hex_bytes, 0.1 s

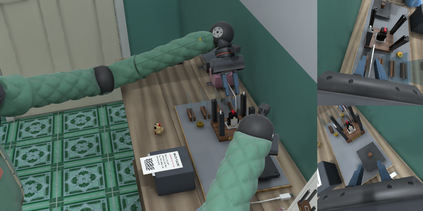R 190 821 1002, 13 78 62, 98 0 -20, 40. L 176 865 1389, 9 78 -62, -99 0 -15, 24. Camera 1732, -5 54 84, 100 9 0

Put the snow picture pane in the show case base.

800800800800800800A27800800800800800800FFE
